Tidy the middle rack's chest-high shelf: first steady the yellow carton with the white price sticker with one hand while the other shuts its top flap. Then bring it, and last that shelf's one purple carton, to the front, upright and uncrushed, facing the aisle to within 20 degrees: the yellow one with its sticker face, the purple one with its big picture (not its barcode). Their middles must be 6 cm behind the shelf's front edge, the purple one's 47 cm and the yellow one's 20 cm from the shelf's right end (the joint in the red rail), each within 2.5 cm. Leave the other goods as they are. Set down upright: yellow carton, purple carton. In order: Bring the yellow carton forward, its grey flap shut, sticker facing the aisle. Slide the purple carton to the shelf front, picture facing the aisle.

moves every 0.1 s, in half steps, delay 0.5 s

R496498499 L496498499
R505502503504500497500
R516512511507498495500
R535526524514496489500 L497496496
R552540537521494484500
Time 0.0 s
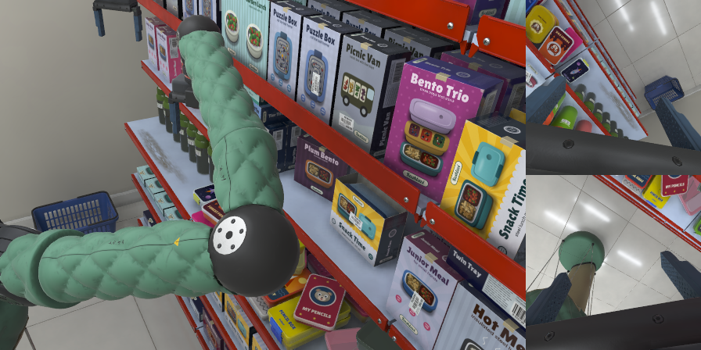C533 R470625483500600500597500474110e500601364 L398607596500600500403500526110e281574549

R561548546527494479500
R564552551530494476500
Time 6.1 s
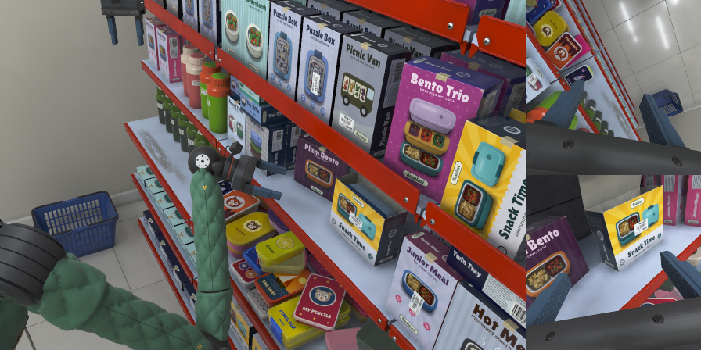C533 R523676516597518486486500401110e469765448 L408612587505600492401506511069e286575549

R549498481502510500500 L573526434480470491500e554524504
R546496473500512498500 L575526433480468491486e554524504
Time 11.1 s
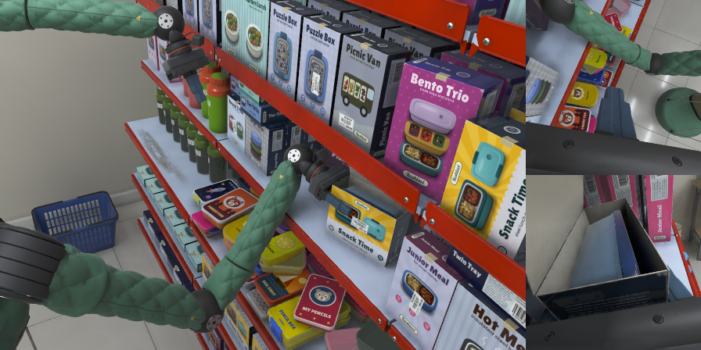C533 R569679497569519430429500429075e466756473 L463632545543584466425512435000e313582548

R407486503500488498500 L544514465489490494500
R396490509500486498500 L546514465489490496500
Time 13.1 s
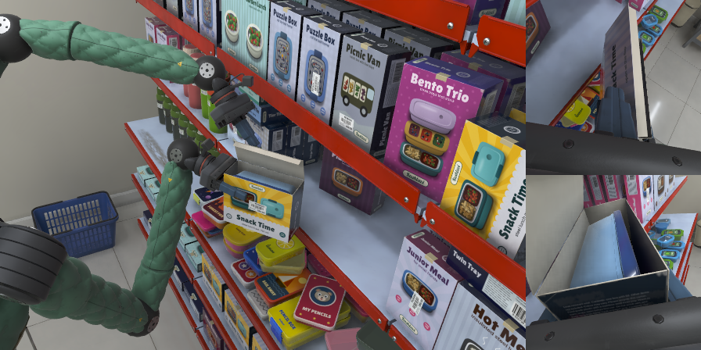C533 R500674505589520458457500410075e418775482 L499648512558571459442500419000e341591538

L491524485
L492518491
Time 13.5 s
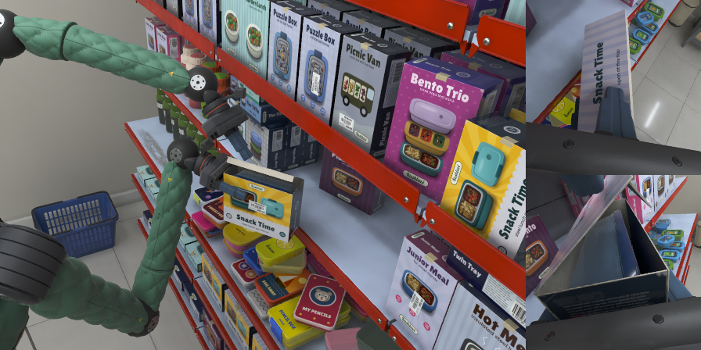C533 R500674505589519458457500410075e418775481 L495653504558570459442500419000e340589538

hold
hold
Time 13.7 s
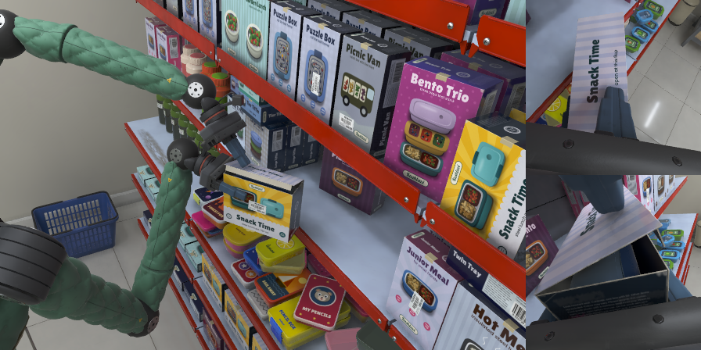C533 R500674505589519458457500410075e418775481 L495657502558570459442500419000e340590539

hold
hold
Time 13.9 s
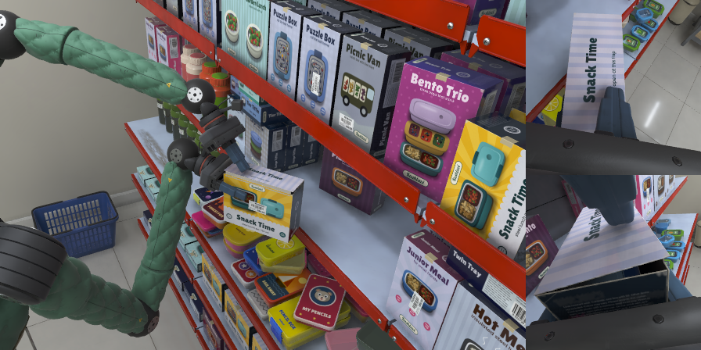C533 R500674505589519458457500410075e418775481 L494659502558571459442500419000e340590539

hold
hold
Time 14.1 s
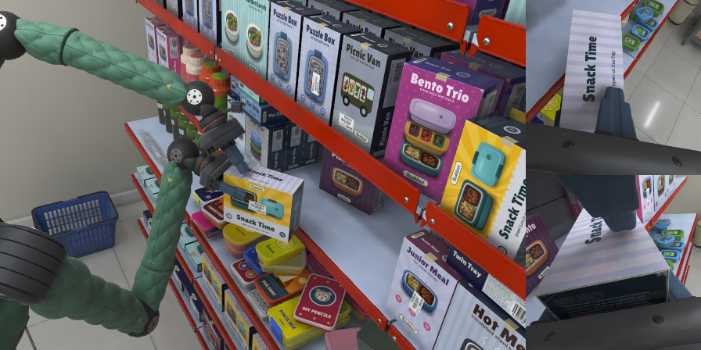C533 R500674505589519458457500410075e418775481 L494660502558571459442500419000e340590539

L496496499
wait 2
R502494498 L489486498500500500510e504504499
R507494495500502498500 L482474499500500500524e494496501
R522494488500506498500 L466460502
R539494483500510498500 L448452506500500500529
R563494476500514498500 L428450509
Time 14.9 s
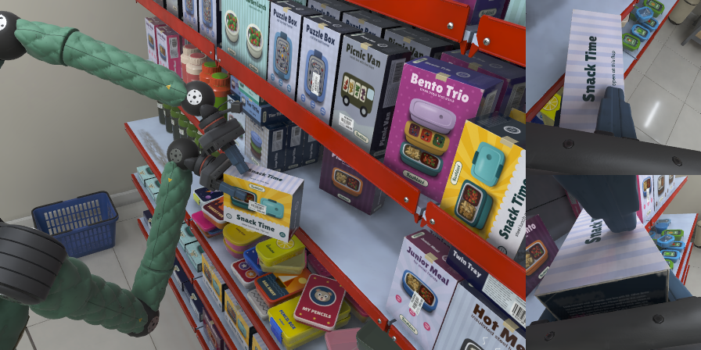C533 R500674505589519458457500410075e418775481 L494659502558571459442500419000e340590539

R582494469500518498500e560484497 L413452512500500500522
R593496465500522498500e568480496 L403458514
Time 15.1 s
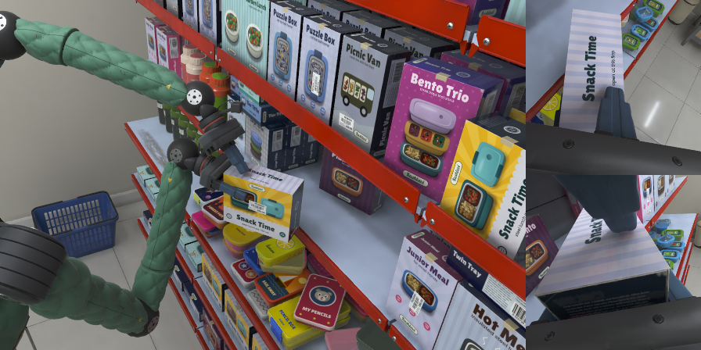C533 R500674505589519458457500410075e419775482 L493658502557571459442500419006e338588538

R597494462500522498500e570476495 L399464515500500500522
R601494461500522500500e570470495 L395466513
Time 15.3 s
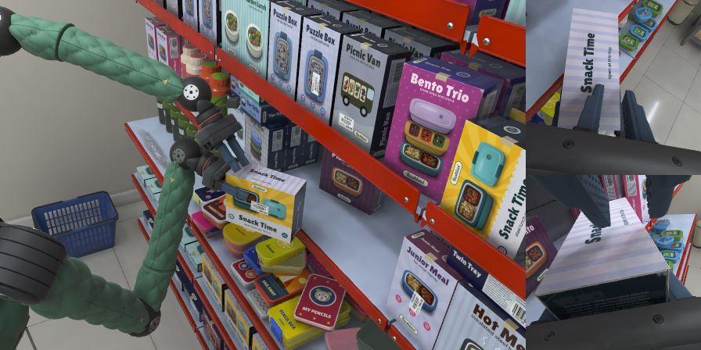C533 R504674504587519456455500411075e421774481 L490654502558571459442500419034e333585539

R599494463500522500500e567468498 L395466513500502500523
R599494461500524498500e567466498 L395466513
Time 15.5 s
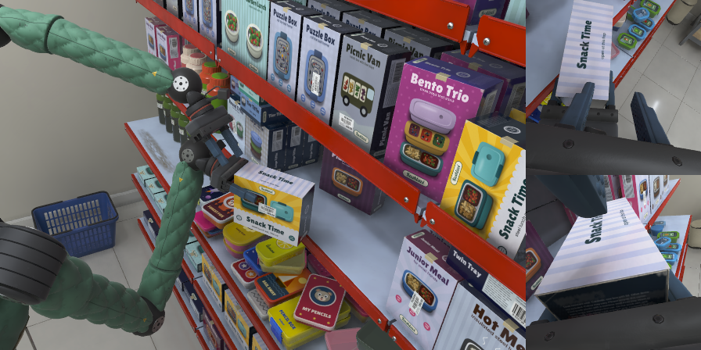C533 R511674501585519451450500414075e427772481 L482649503558571459442500418056e324581541

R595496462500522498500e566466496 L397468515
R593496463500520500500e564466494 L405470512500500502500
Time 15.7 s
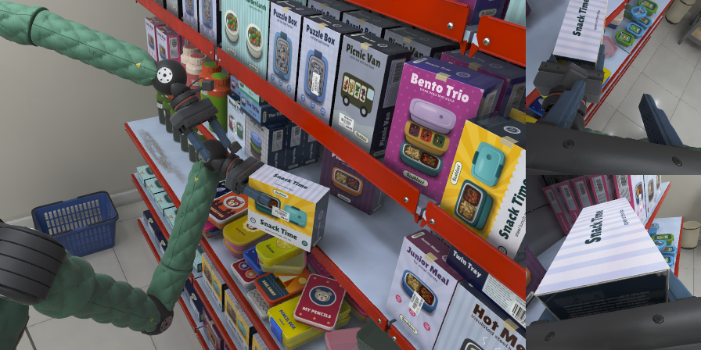C533 R521675498580519443442500418075e434770481 L472646505558570459442500418077e314577543

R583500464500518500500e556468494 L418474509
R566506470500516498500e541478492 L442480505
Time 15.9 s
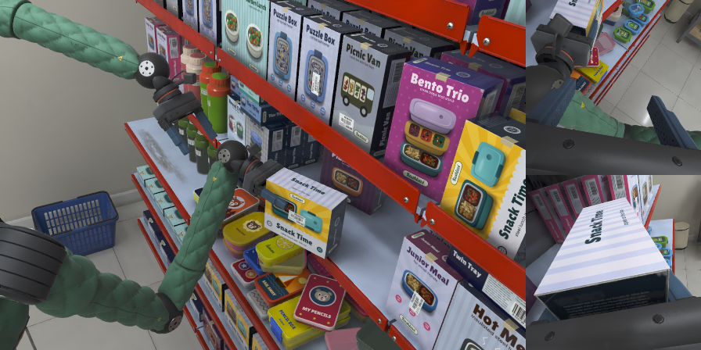C533 R532674494575519437436500423075e441767481 L461642506558570459442500418099e303574545

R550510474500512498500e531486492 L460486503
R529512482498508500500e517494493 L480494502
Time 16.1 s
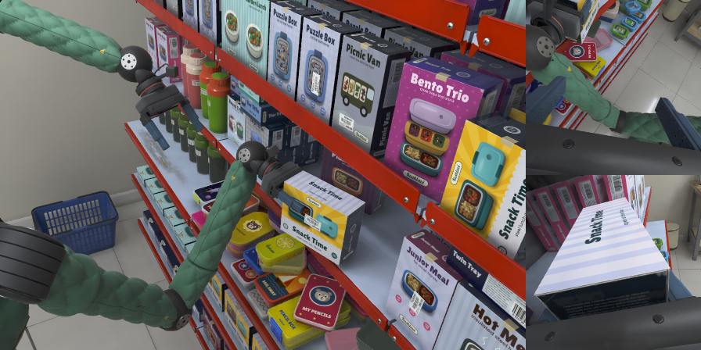C533 R543675490569519431429500429075e448763480 L451639508558570459442500419110e293573546

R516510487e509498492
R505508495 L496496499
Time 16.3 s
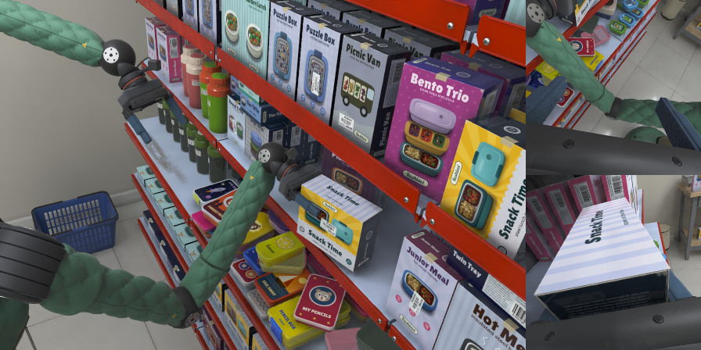C533 R553675487564519426424500435075e454760480 L441636509558570459442500418110e284571546

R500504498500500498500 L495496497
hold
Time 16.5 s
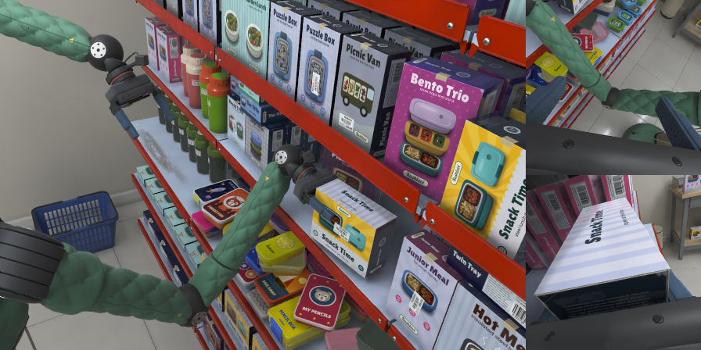C533 R559676484560519422421501439075e458758479 L436635510558571459442500418110e280571546

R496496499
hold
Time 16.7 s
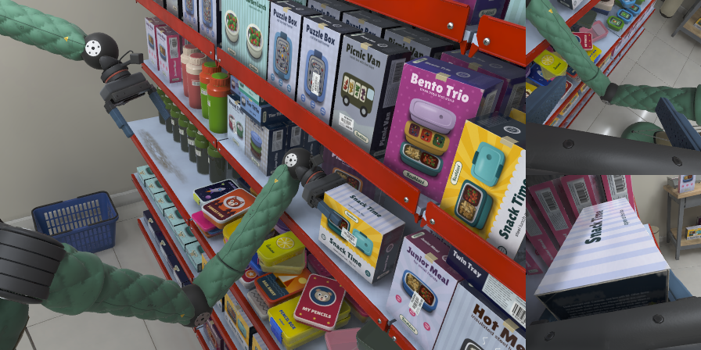C533 R563678482558519421419500441075e459758478 L435635510558571459442500418110e279571546

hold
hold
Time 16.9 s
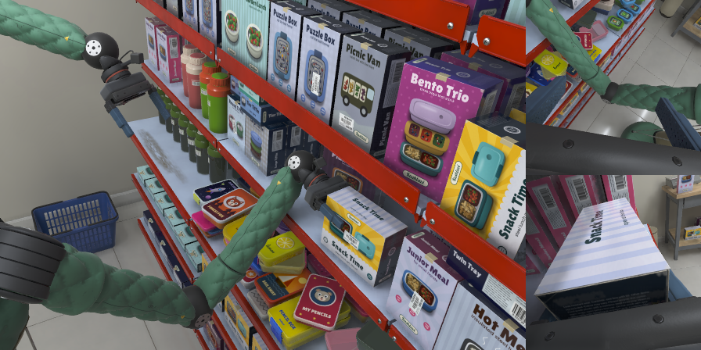C533 R563679482558519420419500441075e458759477 L435635510558571459442500419110e279571546

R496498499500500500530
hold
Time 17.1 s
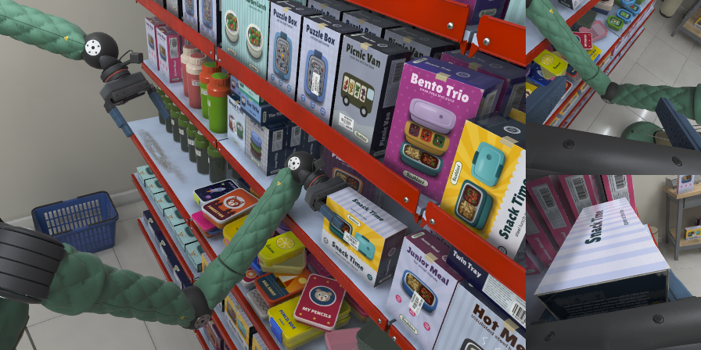C533 R563679482558519421419500441075e458759477 L435634510558571459442500419110e279571546

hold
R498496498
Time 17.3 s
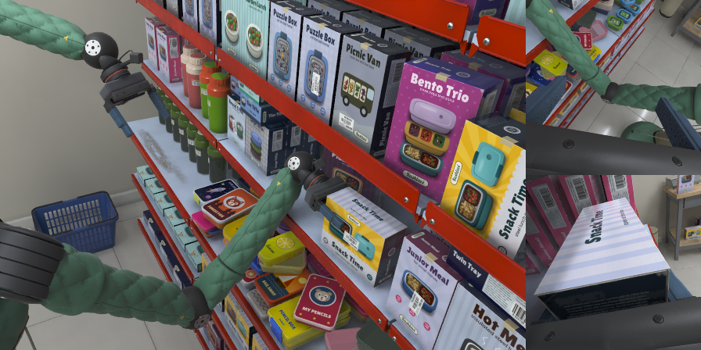C533 R563679482558519421419500441075e458759477 L435634510558571459442500419110e279571546

hold
hold
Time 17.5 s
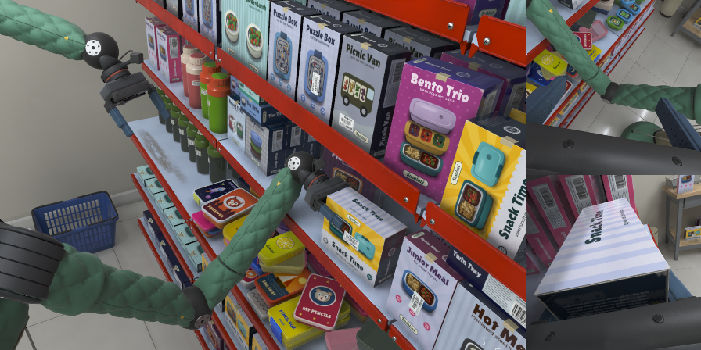C533 R563679482558519421419500441075e458759477 L435634510557571459442500419110e279571546

R496496499
R491494506
